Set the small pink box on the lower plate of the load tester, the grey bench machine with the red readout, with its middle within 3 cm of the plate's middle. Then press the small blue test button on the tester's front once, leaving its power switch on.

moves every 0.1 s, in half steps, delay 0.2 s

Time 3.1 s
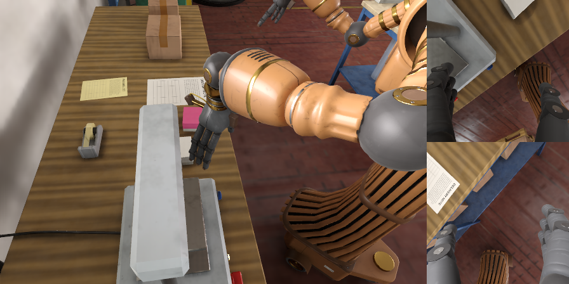C549 R569637564460591510556516581126t500425645i523574647m500574647r477574647e653625512 L509639372500600500560500580126t500576645i523426647m500426647r477426647e561556309

hold
L498506508504502502500e506520494
L496514522512504506500e508532494
L494522538520508510500e506524496
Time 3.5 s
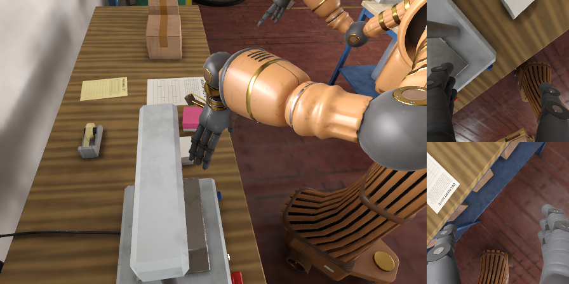C549 R569637564460591510556516581126t500425645i523574647m500574647r477574647e653625512 L509639372500600500560500580126t500576645i523426647m500426647r477426647e561556309

L492530546526510512500
L492534552528510514500
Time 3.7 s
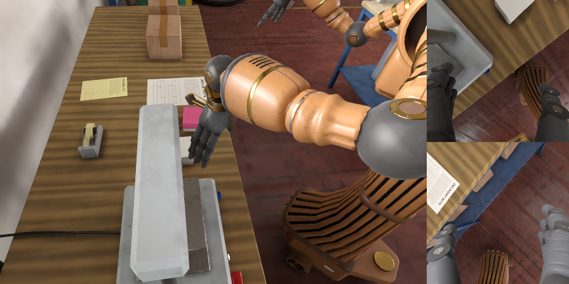C549 R569637564460591510556516581126t500425645i523574647m500574647r477574647e653625512 L508642377496600509563496578126t500576645i523426647m500426647r477426647e562560308

L492534554530508516500
L494534552530508516500
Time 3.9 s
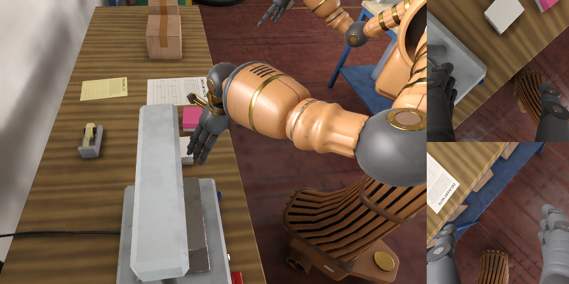C549 R569637564460591510556516581126t500425645i523574647m500574647r477574647e653625512 L507646383491598519566491575126t500576645i523426647m500426647r477426647e564567307

L494534550530508518500
R502498500 L494532550530508518500
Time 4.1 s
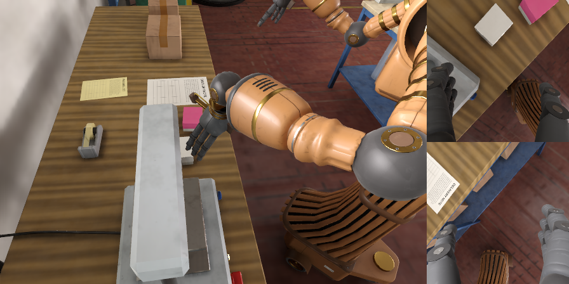C549 R569637564460591510556516581126t500425645i523574647m500574647r477574647e653625512 L506649388487595528568488572126t500576645i523426647m500426647r477426647e565570307

L496530548530506518500
L498528548528504520500
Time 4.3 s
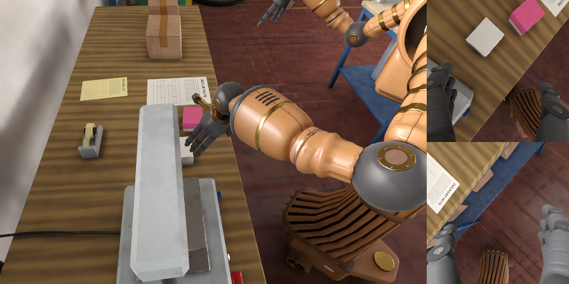C549 R569637564460591510556516581126t500425645i523574647m500574647r477574647e653625512 L505653395481589542572484567126t500576645i523426647m500426647r477426647e569581306

L500528546528504520500
L502526546528502522500
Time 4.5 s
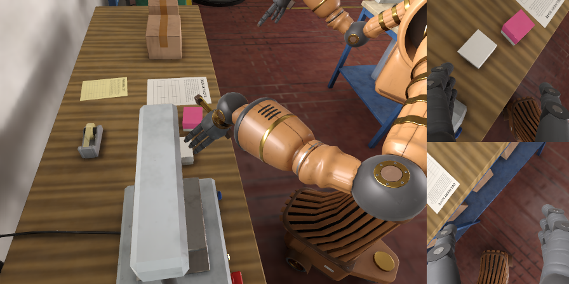C549 R569637564460591510556516581126t500425645i523574647m500574647r477574647e653625512 L504656399477584549574482565126t500576645i523426647m500426647r477426647e571585307

L504526544528500522500
L504524544526498522500
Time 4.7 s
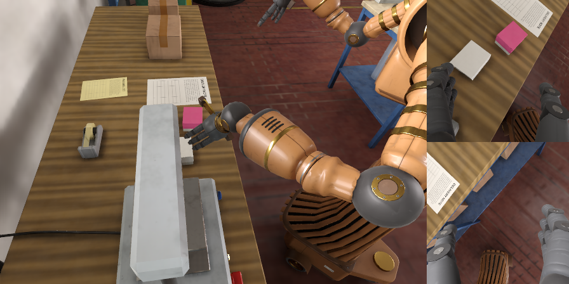C549 R569637564460591510556516581126t500425645i523574647m500574647r477574647e653625512 L504659406470574560577482561126t500576645i523426647m500426647r477426647e578598309

L504522544526496524500
L506522544524494524500
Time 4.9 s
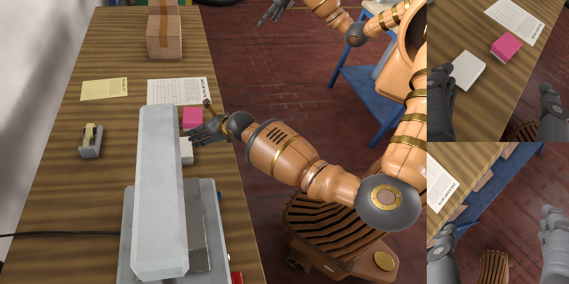C549 R569637564460591510556516581126t500425645i523574647m500574647r477574647e653625512 L504661410465567566578482560126t500576645i523426647m500426647r477426647e581602310

L508522544524490524500
L508520546522488524500
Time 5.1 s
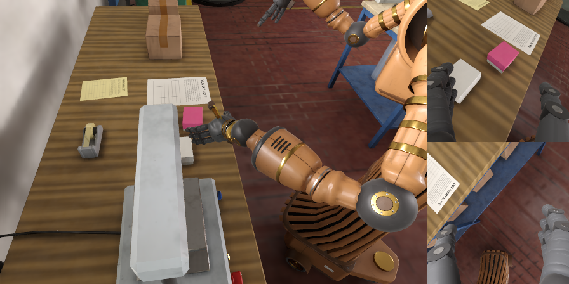C549 R569637564460591510556516581126t500425645i523574647m500574647r477574647e653625512 L505664415458557571579483559126t500576645i523426647m500426647r477426647e587611313

L510520544520486524500
L510518544518484524500
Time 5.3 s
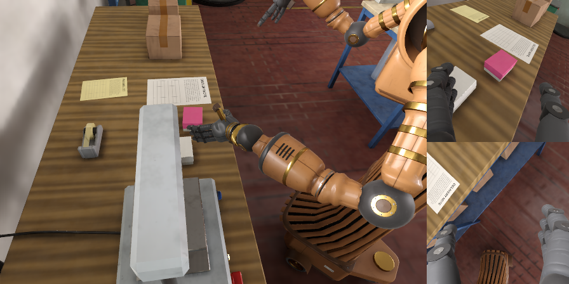C549 R569637564460591510556516581126t500425645i523574647m500574647r477574647e653625512 L505666421449544574577486562126t500576645i523426647m500426647r477426647e598624322

L508516546516480524500
L506516546514476522500
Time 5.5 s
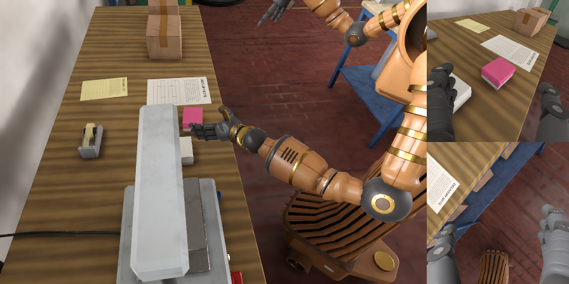C549 R569637564460591510556516581126t500425645i523574647m500574647r477574647e653625512 L506668426440533573575489566126t500576645i523426647m500426647r477426647e605631330

L506516546510474520500
L506514542508476518500
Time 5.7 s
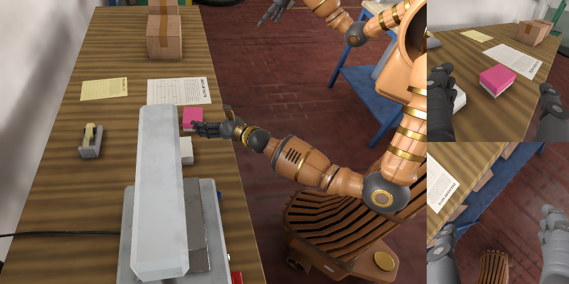C549 R569637564460591510556516581126t500425645i523574647m500574647r477574647e653625512 L506670431431524569569491572126t500576645i523426647m500426647r477426647e612637340

L502512536506478512500
L500514530504478508500
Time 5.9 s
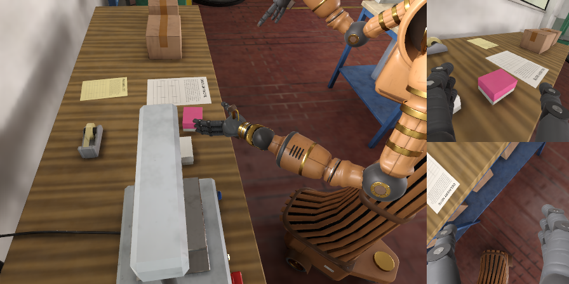C549 R569637564460591510556516581126t500425645i523574647m500574647r477574647e653625512 L507671436424517562562494578126t500576645i523426647m500426647r477426647e618642350

L498514530500476508500
L494516534498470506500
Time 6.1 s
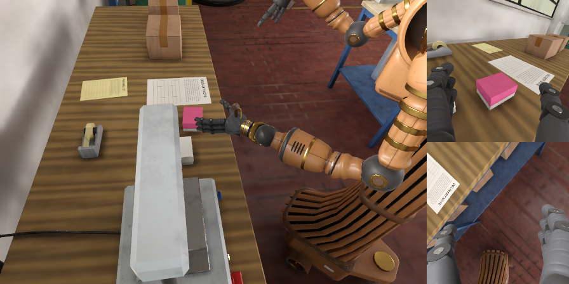C549 R569637564460591510556516581126t500425645i523574647m500574647r477574647e653625512 L507673440418512556556495583126t500576645i523426647m500426647r477426647e621644358

L488520540498466504500
L482524540496466502500
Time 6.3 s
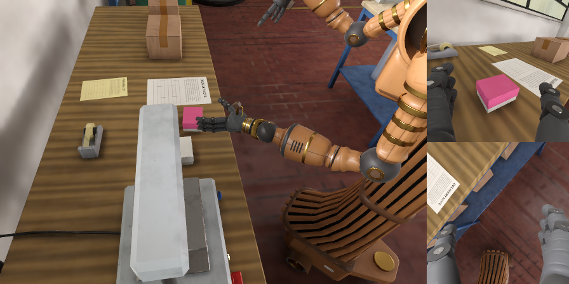C549 R569637563460591510556516581126t500425645i523574647m500574647r477574647e653625512 L506674442414511549549496587126t500576645i523426647m500426647r477426647e622644362

L480524532496470500500
L482520522496476498500
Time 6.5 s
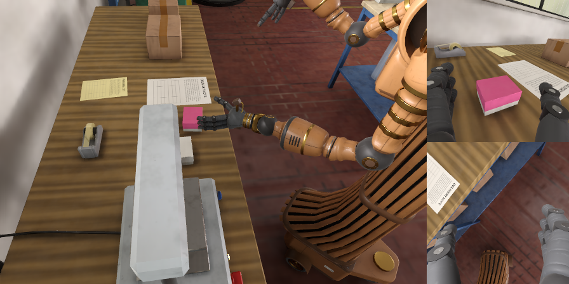C549 R570637564460591510556516581126t500425645i523574647m500574647r477574647e653625512 L503677447407510534534498594126t500576645i523426647m500426647r477426647e623645378

L486512512496486496500
L494504504498494498500
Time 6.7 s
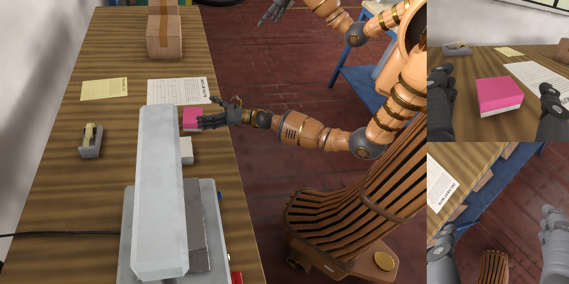C549 R569637564460591510556516581126t500425645i523574647m500574647r477574647e653625512 L501679450404511525525500597126t500576645i523426647m500426647r477426647e621645385

hold
hold
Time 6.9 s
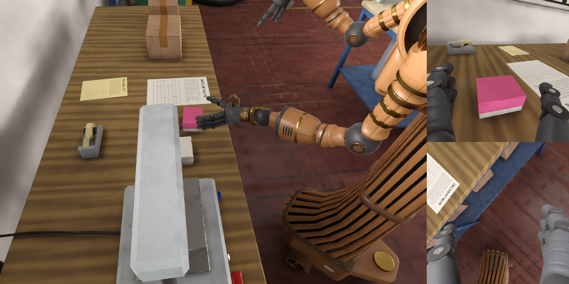C549 R569637564460591510556516581126t500425645i523574647m500574647r477574647e653625512 L500680450403512522523500597126t500576645i523426647m500426647r477426647e620645387

hold
hold
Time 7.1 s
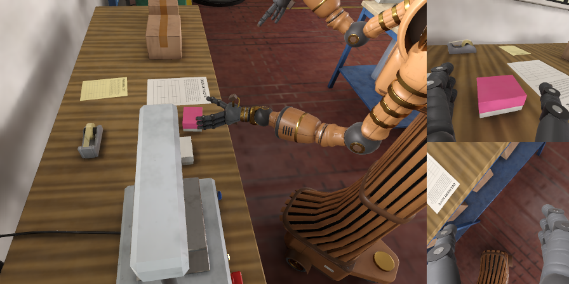C549 R569637564460591510556516581126t500425645i523574647m500574647r477574647e653625512 L500680450403512522523500597126t500576645i523426647m500426647r477426647e620645387

L488516506500498498500
L476534512500494496500
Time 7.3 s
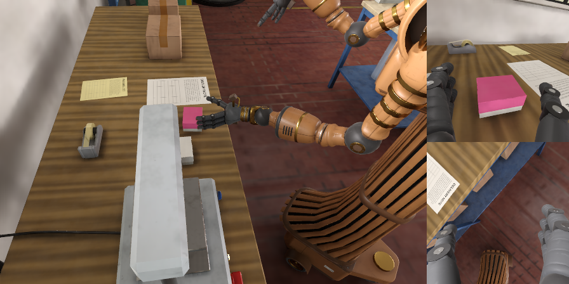C549 R569637564460591510556516581126t500425645i523574647m500574647r477574647e653625512 L500680450403512522523500597126t500576645i523426647m500426647r477426647e620645387

L470544516500492496500
L470546518500492496500
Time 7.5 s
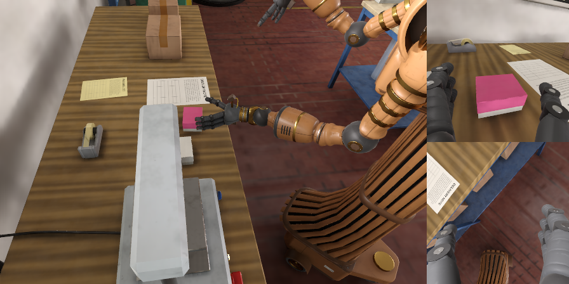C549 R569637563460591510556516581126t500425645i523574647m500574647r477574647e653625512 L498684452403513520520500598126t500576645i523426647m500426647r477426647e616644390

L474538516500492496500
L482528510
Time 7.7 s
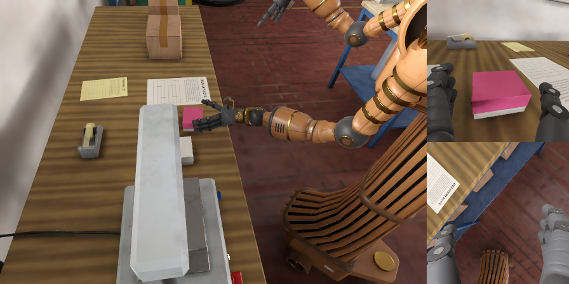C549 R569637564460591510556516581126t500425645i523574647m500574647r477574647e653625512 L495688453403514518518500598126t500576645i523426647m500426647r477426647e613644392

L492516506500498498500
L498504500
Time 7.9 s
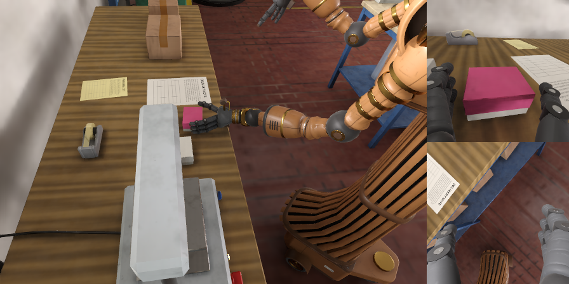C549 R569637564460591510556516581126t500425645i523574647m500574647r477574647e653625512 L492692455402515515516499599126t500576645i523426647m500426647r477426647e608642396

hold
hold
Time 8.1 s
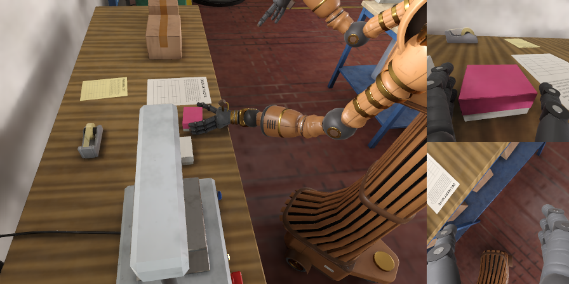C549 R569637564460591510556516581126t500425645i523574647m500574647r477574647e653625512 L492693455402516515515499599126t500576645i523426647m500426647r477426647e605641398

Lt500496500i500504500m500504500r500504500
Lt500488500i500512500m500512500r500512500
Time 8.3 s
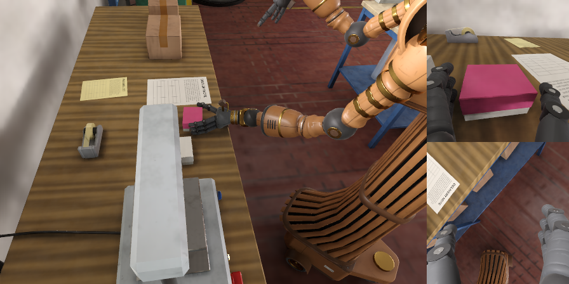C549 R569637564460591510556516581126t500425645i523574647m500574647r477574647e653625512 L492693455402516515515499599126t500576645i523426647m500426647r477426647e605641398

Lt500488500i500512500m500512500r500512500
Lt500490500i500511500m500511500r500511500
Lt500493500i500511500m500511500r500511500
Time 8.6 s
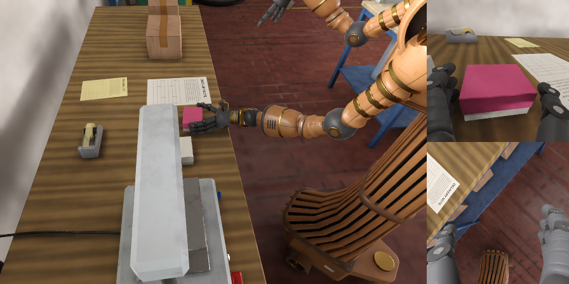C549 R569637564460591510556516581126t500425645i523574647m500574647r477574647e653625512 L492693455402516515515499599122t500571645i523431647m500431647r477431647e605641398

Lt500494500i500511500m500511500r500511500
Lt500497500i500504500m500505500r500504500
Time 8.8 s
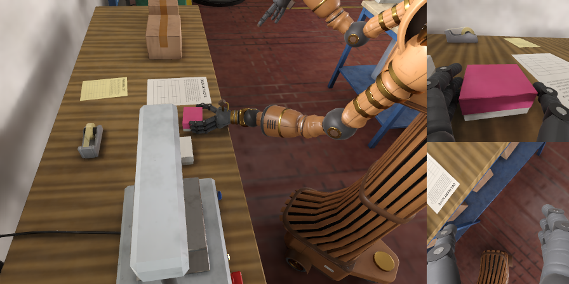C549 R569637564460591510556516581126t500425645i523574647m500574647r477574647e653625512 L492693455402516515515499599107t500564645i523439647m500439647r477439647e605641398

Lt500499501i500498500m500500501r500499500
Lt500492503i500500501m500503501r500502501
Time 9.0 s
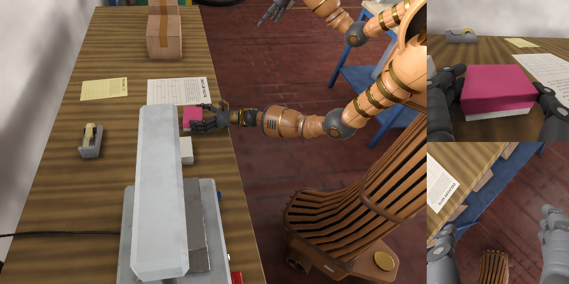C549 R569637564460591510556516581126t500425645i523574647m500574647r477574647e653625512 L492693455402516515515499599100t500562645i523448647m500444647r477445647e605641398

Lt500486503i500504501m500507501r500506501
L500496500r500508501
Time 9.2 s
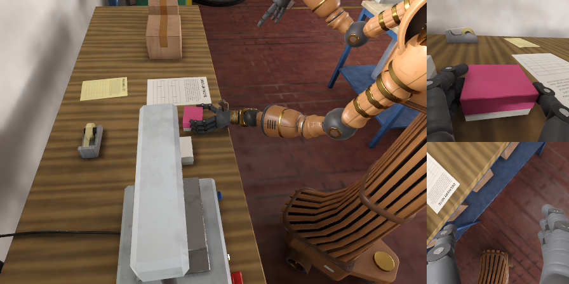C549 R569637564460591510556516581126t500425645i523574647m500574647r477574647e653625512 L492693455402516515515499599103t500563645i523446647m500442647r477443647e605641398

L500478496t500485500i500507499m500513500r500513500
L502458488500500502500t500487500i500506499m500514500r500514500
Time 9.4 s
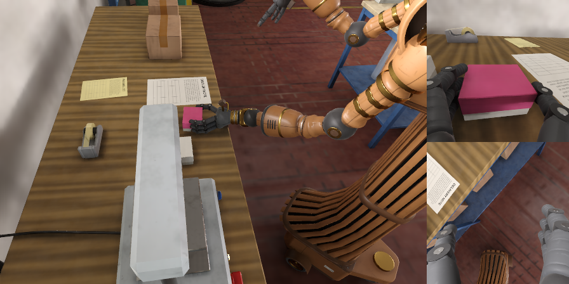C549 R569637564460591510556516581126t500425645i523574647m500574647r477574647e653625512 L492693455402516515515499599101t500560646i523448648m500442647r477442647e605641398

L508442472500498504500m500515500
L512434454500498506500r500514501
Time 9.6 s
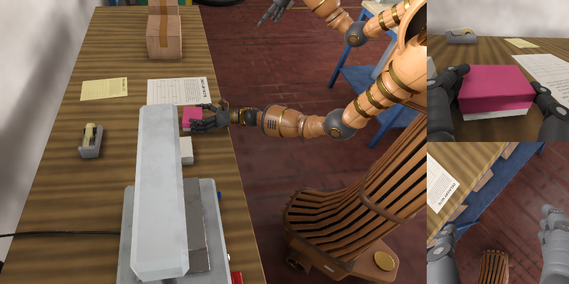C549 R569637564460591510556516581126t500425645i523574647m500574647r477574647e653625512 L491691455402516515515499599098t500558646i523451648m500442647r477442647e606642397

L518436434502498508500
L522446418504496510500
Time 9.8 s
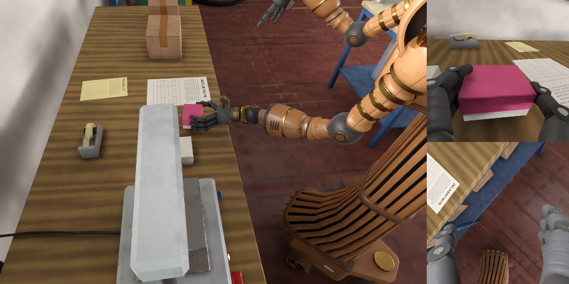C549 R569637564460591510556516581126t500425645i523574647m500574647r477574647e653625512 L493683451402514514514500599097t500557645i523455647m500443646r477443646e613644390

L522458408504494508500
L520466404504494506500
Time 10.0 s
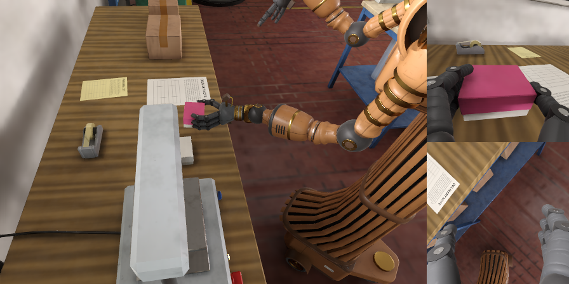C549 R569637564460591510556516581126t500425645i523574647m500574647r477574647e653625512 L494678445402512514514499599097t500558645i523455647m500443646r477443646e616645387

L520472404504492506500
L520474404504492504500
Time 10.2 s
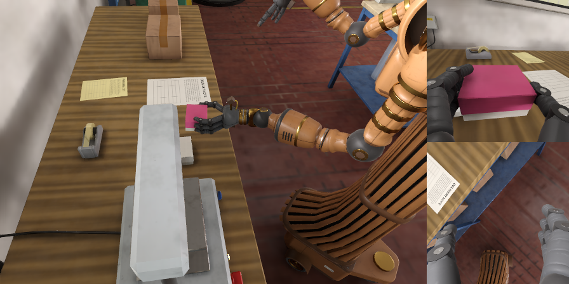C549 R569637564460591510556516581126t500425645i523574647m500574647r477574647e653625512 L497672432401509512511498599097t500558645i523455647m500443646r477443646e623645373

L518476402504494502500
L518476400502494502500
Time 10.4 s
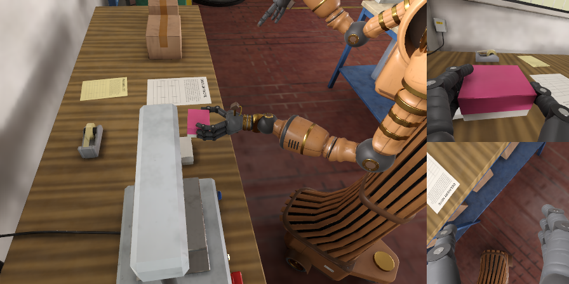C549 R569637564460591510556516581126t500425645i523574647m500574647r477574647e653625512 L500669421401507509509497600097t500558645i523455647m500443646r477443646e625644364

L516476400500494500500
L516474402500492500500
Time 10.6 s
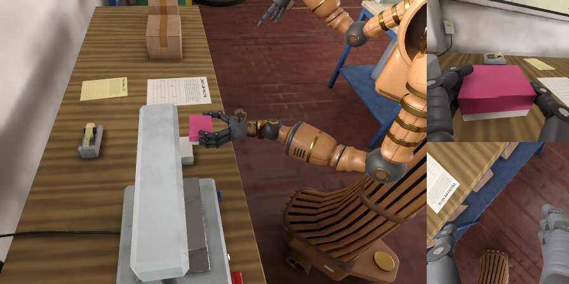C549 R569637564460591510556516581126t500425645i523574647m500574647r477574647e653625512 L501667413401507508507495600097t500558645i523455647m500443646r477443646e626643358

L516474404498492498500
L514474402496492496500
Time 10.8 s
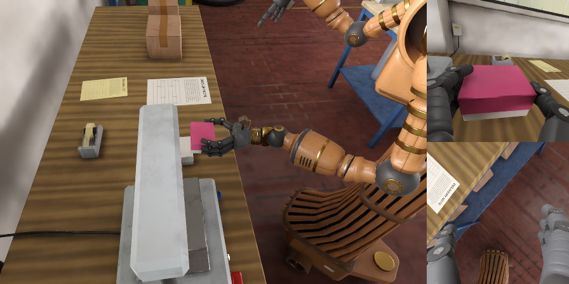C549 R569637564460591510556516581126t500425645i523574647m500574647r477574647e653625512 L504664399400507505505495600097t500558645i523455647m500443646r477443646e627638341

L512478400496490496500
L512482400496488496500
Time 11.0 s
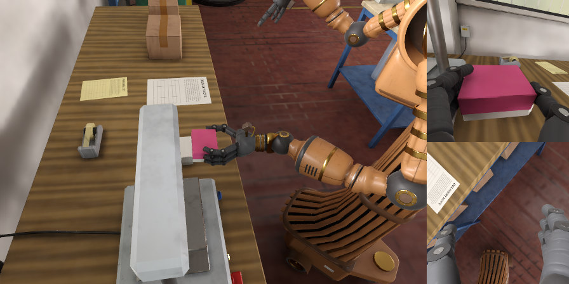C549 R569637564460591510556516581126t500425645i523574647m500574647r477574647e653625512 L505662391400508503503496600097t500558645i523455647m500443646r477443646e627635335

L510486400496488494500
L508490398496488494500
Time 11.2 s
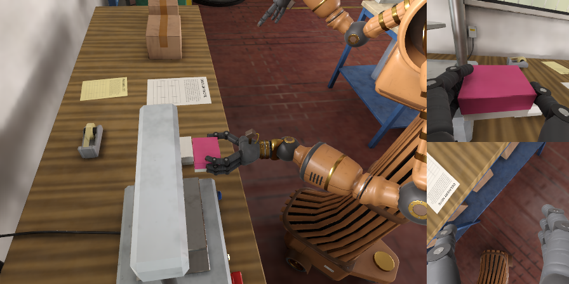C549 R569637564460591510556516581126t500425645i523574647m500574647r477574647e653625512 L507659380401510500500497600097t500558645i523455647m500443646r477443646e624628323

L506494398498488498500
L506498398500490500500
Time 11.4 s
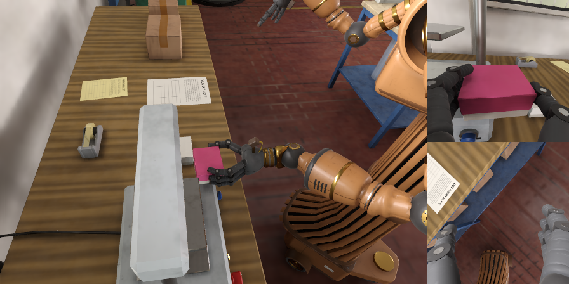C549 R569637564460591510556516581126t500425645i523574647m500574647r477574647e653625512 L509658366401514495495499600097t500558645i523455647m500443646r477443646e617613307

L506500406500490498500
L504502416498490498500
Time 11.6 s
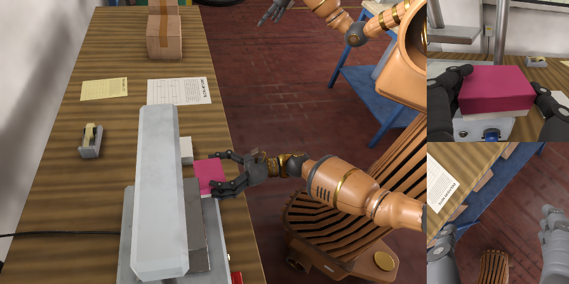C549 R569637564460591510556516581126t500425645i523574647m500574647r477574647e653625512 L509657357401514492492500600097t500558645i523455647m500443646r477443646e614608303

L504504434
R500500500 L502504454500496500500
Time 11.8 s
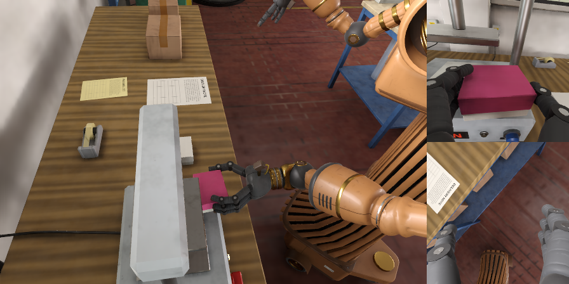C549 R569637563460591510556516581126t500425645i523574647m500574647r477574647e653625512 L510658344402516489488500599097t500558645i523455647m500443646r477443646e605593295

L502502476
L500500490
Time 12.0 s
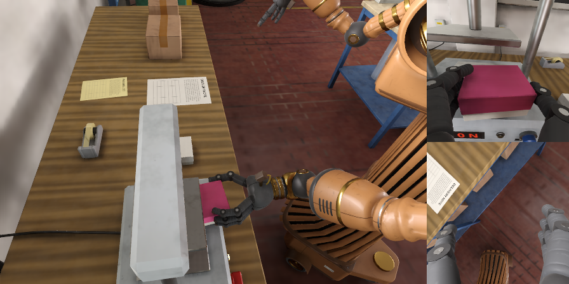C549 R569637564460591510556516581126t500425645i523574647m500574647r477574647e653625512 L511658339402516487487500599097t500558645i523455647m500443646r477443646e603590295

L500498498500498500500
hold
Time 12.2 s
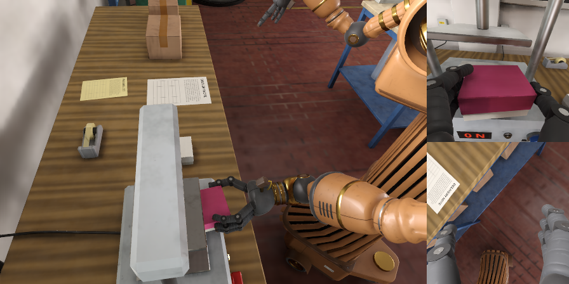C549 R569637563460591510556516581126t500425645i523574647m500574647r477574647e653625512 L511659336402516487486500599097t500558645i523455647m500443646r477443646e601588294

hold
L484506490
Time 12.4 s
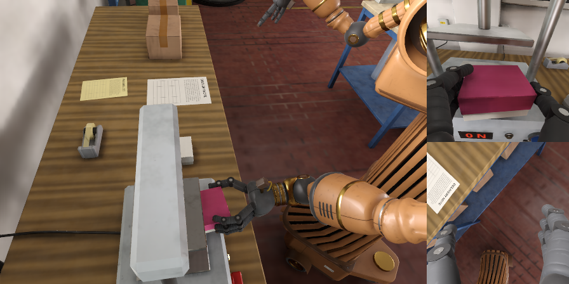C549 R569637563460591510556516581126t500425645i523574647m500574647r477574647e653625512 L511658336402516486486500599097t500558645i523455647m500443646r477443646e601588294

L466510482500500502500
L452512476
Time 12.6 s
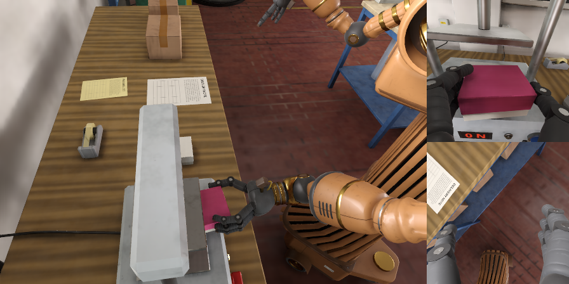C549 R569637564460591510556516581126t500425645i523574647m500574647r477574647e653625512 L510659336402516486486500599097t500558645i523455647m500443646r477443646e601588294

L442514470500500502500
L438516468498500502500
